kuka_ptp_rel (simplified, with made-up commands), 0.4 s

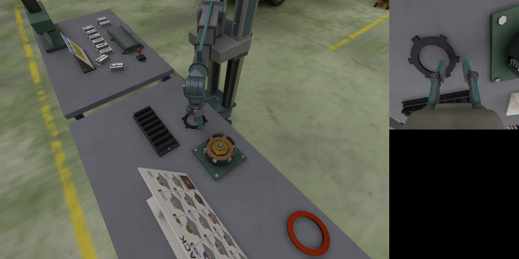R joints -46 92 137 137 3 -93 60, 543 534 43, -5 1 -100, 23 97 0, 37. Torso joints 599. Base. Camera 862 976 735, -33 -49 -81, -82 58 -2

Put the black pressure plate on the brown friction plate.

PTP_REL {A1 0.11, A2 -1.64, A3 -1.4, A4 -1.4, A5 0.33, A6 2.26, A7 -0.19}
